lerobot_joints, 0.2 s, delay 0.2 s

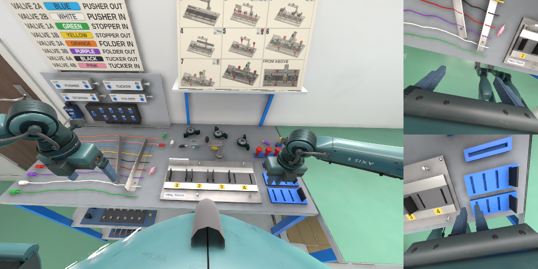R joints 75 62 -97 117 -106 75 -122, 377 -257 72, 0 0 -100, 0 -100 0, 18. L joints 102 84 -106 132 -91 87 -132, 314 326 187, 0 0 -100, 0 -100 0, 110. Torso joints 483. Base. Head 2 44. Camera 111 2 564, 72 2 -70, 3 -100 0
{"right_j1.pos": 74.8, "right_j2.pos": 61.6, "right_j3.pos": -97.4, "right_j4.pos": 117.0, "right_j5.pos": -106.0, "right_j6.pos": 75.0, "right_j7.pos": -122.1, "right_grip.pos": 16, "left_j1.pos": 102.1, "left_j2.pos": 84.3, "left_j3.pos": -105.5, "left_j4.pos": 132.5, "left_j5.pos": -91.1, "left_j6.pos": 86.7, "left_j7.pos": -132.0, "left_grip.pos": 100, "t1.pos": 483.0, "forward.pos": 0.0, "left.pos": 0.0, "turn_left.pos": 0.0, "pan.pos": 1.7, "tilt.pos": 44.2}

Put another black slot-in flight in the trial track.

{"right_j1.pos": 73.3, "right_j2.pos": 76.3, "right_j3.pos": -97.1, "right_j4.pos": 116.6, "right_j5.pos": -104.3, "right_j6.pos": 71.3, "right_j7.pos": -137.0, "right_grip.pos": 16, "left_j1.pos": 102.1, "left_j2.pos": 84.3, "left_j3.pos": -105.5, "left_j4.pos": 132.4, "left_j5.pos": -91.2, "left_j6.pos": 86.7, "left_j7.pos": -132.0, "left_grip.pos": 100, "t1.pos": 483.0, "forward.pos": 0.0, "left.pos": 0.0, "turn_left.pos": 0.0, "pan.pos": 1.7, "tilt.pos": 44.2}
